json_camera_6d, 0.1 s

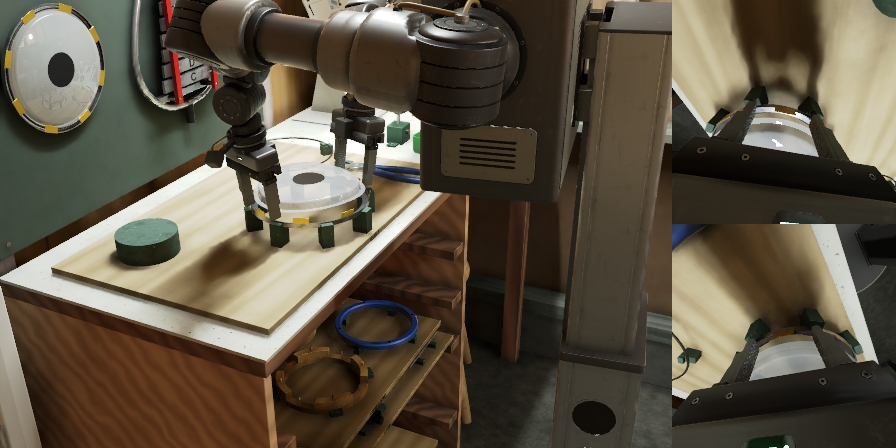R 34 -101 1567, -8 93 35, 62 32 -71, 75. L -137 -34 1445, 13 86 49, -62 -31 72, 75. Base. Camera 1576, -4 -90 -43
{"right": {"position": [0.034, -0.101, 1.567], "rotation": [0.777, -0.163, 0.607, 0.624, 0.318, -0.714], "gripper": 0.075}, "left": {"position": [-0.137, -0.034, 1.445], "rotation": [-0.771, 0.401, -0.494, -0.622, -0.314, 0.717], "gripper": 0.075}, "base": [0.000, 0.000, 0.000]}

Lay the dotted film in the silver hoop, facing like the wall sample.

{"right": {"position": [0.035, -0.094, 1.571], "rotation": [0.777, -0.162, 0.608, 0.624, 0.319, -0.713], "gripper": 0.075}, "left": {"position": [-0.137, -0.027, 1.448], "rotation": [-0.772, 0.402, -0.493, -0.622, -0.315, 0.717], "gripper": 0.075}, "base": [0.000, 0.000, 0.000]}
